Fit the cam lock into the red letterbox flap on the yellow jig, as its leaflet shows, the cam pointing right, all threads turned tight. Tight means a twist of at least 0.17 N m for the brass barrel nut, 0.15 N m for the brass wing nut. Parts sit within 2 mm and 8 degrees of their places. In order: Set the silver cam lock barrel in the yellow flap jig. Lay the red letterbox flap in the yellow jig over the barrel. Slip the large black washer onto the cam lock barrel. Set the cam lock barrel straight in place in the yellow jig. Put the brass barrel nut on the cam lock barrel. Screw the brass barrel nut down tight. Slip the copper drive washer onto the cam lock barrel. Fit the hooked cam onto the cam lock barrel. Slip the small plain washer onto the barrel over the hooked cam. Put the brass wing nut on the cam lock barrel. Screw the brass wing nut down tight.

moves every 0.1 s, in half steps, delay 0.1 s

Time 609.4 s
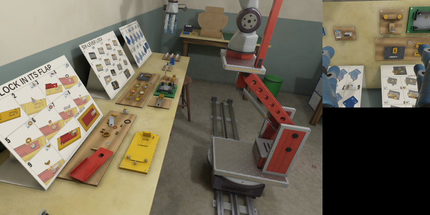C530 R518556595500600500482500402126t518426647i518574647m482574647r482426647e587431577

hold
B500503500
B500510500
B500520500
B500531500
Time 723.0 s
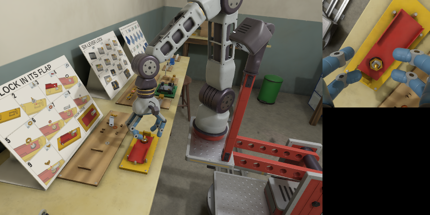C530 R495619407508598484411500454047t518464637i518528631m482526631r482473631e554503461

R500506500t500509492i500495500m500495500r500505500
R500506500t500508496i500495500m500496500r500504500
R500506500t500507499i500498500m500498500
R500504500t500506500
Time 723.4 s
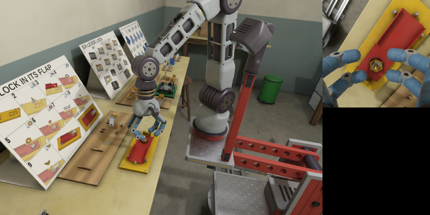C530 R495620407508598484411500454033t518473631i518522631m482522631r482478631e554503461

R500506500t500504500
R500506500t500504499i500497499m500497499r500503499
R500506500t500501500i500499500m500501500r500501500
R500506500t500501500m500501500r500499500
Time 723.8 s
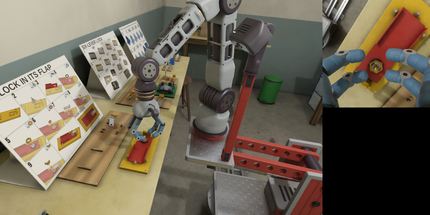C530 R495621407508598484411500454026t518478630i518520630m482520630r482480630e553503461

R500506500i500501500r500499500
R500506500
R500506500
R500506500
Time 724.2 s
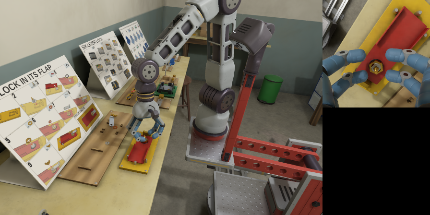C530 R495622407508598484411500454027t518478631i518521630m482522630r482479630e553504460

R500506500
R500506500
R500506500
hold
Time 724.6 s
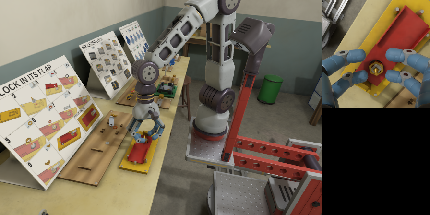C530 R495623407508598484411500454027t518478631i518521630m482522630r482479630e552504460

R500502500
R500502500
hold
hold
hold
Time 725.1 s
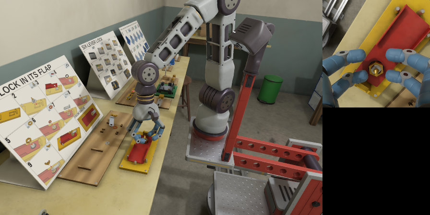C530 R495624407508598484411500454027t518478631i518521630m482522630r482479630e552504459

R503504499500498500500
R503508499500496500500
R503512499501494498500
R502514501500492500500
R502514501
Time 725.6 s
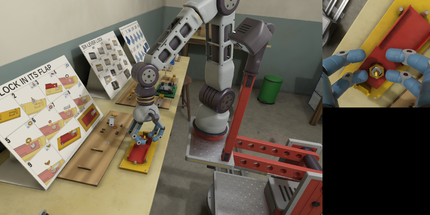C530 R496626407509598485413500450027t518478631i518521630m482522630r482479630e550504458

R500510500
hold
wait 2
R501500503t500504500i500497500m500497500r500503500
R501502503t500505500i500495500m500495500r500505500
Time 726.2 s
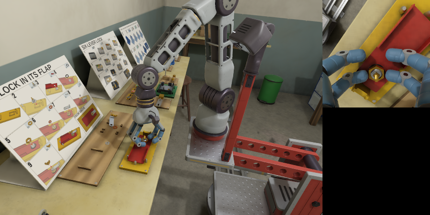C530 R496627407509598484413500450027t518478631i518521630m482522630r482479630e550504458

Rt500505500
Rt500503500i500495500m500495500r500505500
Rt500502500i500496500m500501500r500500501
R500502500t500502500r500499500
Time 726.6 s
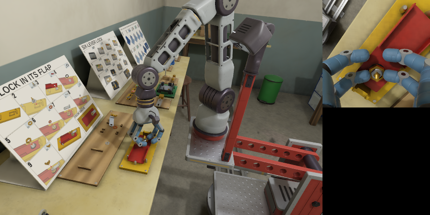C530 R496627407508598485413500450016t518484631i518516630m482518631r482483631e550504458

R500504500501510498500t500498500i500499500m500499499r500501499
R498502499500518500500t500501498i500496497m500493497r500506497
R496500498500524500500i500496498m500493498
R496500498500524500500r500506498
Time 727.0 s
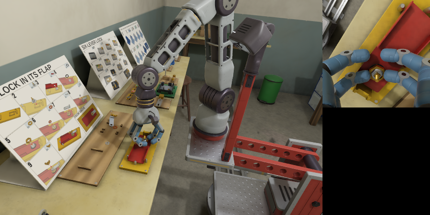C530 R496627407507598484409500459010t518485629i518512629m482519630r482483630e550504458

R496502498500524500500i500498499m500492497r500507497
R496502498500524500500t500501500i500498499m500492497r500508497
R496502498500526500500t500502499i500498498m500491496r500509496
R496502498500526500500t500502499i500497499m500490496r500510496
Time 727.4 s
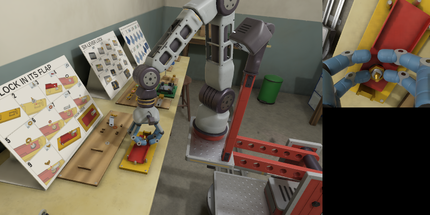C530 R495627407505599483404500473007t518486629i518509628m482518630r482483630e551504459

R496502500500524500500t500502499i500497499m500489495r500510495
R496502500500524500500t500502499i500497499r500511495
R497502501498524499500m500488494r500512494
R497502501498526499500t500502500i500498499m500487494r500513494
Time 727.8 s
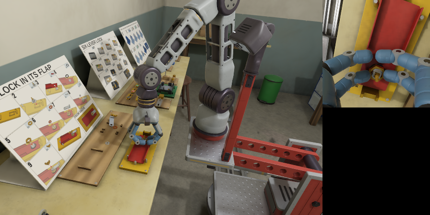C530 R494627407502598483400500492001t518489627i518506626m482518630r482483630e551504459

R496502500500526500500t500502499i500497498m500486493r500514493
R497502501500524500500
R497502501500524500500i500499500m500487494
R497502501500524500500t500499501i500501501m500488495r500512495
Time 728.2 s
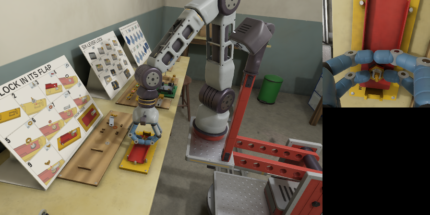C530 R493627407499598483400500507000t518490627i518504625m482518630r482483630e552504459

R497502501500526500500m500489495
R497502501500524500500t500498501i500502501r500511495
R497502501500518500500i500502501m500490496r500510496
R497502501500514500500i500502501
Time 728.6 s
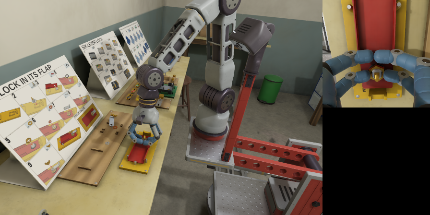C530 R492627407496599484403500524001t518489628i518506626m482518631r482482631e552504459

R500502500498510499500
R498502499498510499500
R500502500500508500500m500489495r500511495
R500502500500510500500i500499500
